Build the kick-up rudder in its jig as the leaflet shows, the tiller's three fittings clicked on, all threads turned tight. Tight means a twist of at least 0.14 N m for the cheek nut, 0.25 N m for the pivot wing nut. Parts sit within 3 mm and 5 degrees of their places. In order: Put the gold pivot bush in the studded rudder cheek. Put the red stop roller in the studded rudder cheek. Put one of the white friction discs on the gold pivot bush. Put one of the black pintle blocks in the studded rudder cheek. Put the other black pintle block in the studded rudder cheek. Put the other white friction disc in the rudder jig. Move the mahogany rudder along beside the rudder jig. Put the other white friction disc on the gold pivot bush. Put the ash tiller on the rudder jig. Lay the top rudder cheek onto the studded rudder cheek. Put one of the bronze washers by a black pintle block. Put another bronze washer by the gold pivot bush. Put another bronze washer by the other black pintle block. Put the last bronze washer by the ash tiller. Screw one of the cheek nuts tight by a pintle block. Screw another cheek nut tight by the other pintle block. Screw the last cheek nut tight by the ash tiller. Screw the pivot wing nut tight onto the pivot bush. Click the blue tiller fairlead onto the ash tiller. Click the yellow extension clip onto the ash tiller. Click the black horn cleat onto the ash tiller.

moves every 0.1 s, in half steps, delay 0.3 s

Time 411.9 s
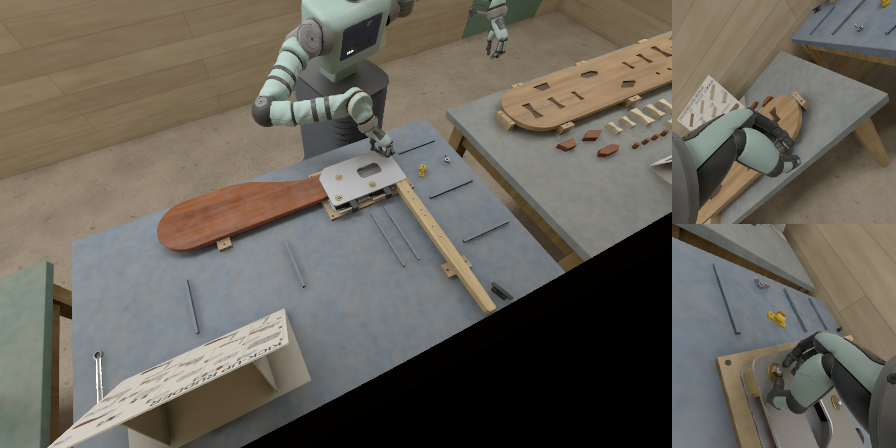C559 R532700439500600500581500441008t514524590i515554592m505536562e439664453 L641674540500600500455500589012t513473604i518448605m503448605e619624634

Ri500495500
Ri500495500
Ri501495500
Rt501507497i501495496m500500499
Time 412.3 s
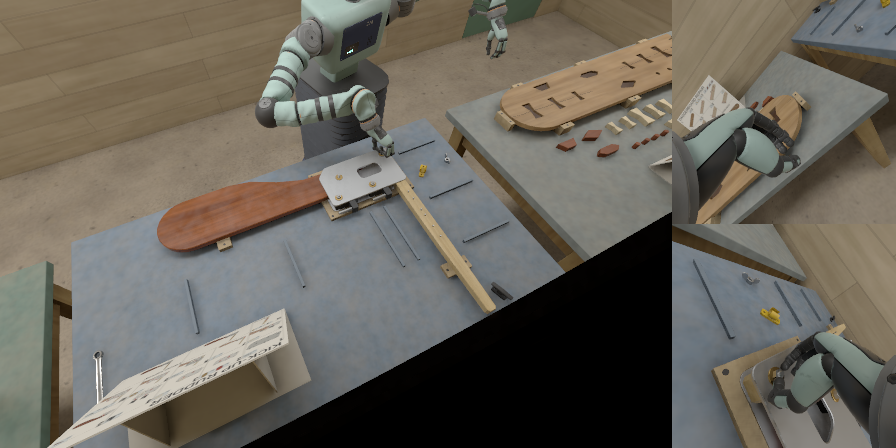C559 R533700439500600500574500433006t514524591i515547592m505536562e441665452 L641674540500600500455500589012t513473604i518448605m503448605e619624634

Rt501514494i502490492m500500497
R497498503500502500500t502519490i503486488
R498498501500512500500t502518491m500500497
R500498500500522500500t502519490i503483488m500500497
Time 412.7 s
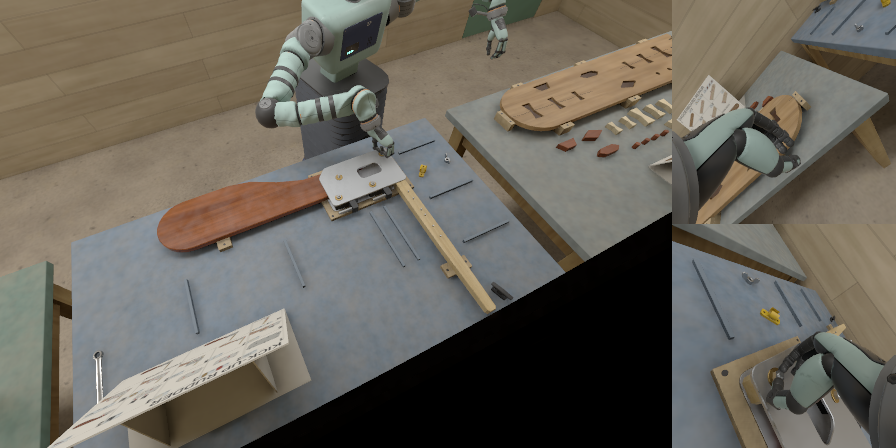C559 R533700439500600500574500433004t514524591i516546592m506536561e441665452 L641674540500600500455500589012t513473604i518448605m503448605e619624634

R498498501500532500500
R498498501500536500500m500500497
R498498501500538500500
R496500500500540500500e532508492
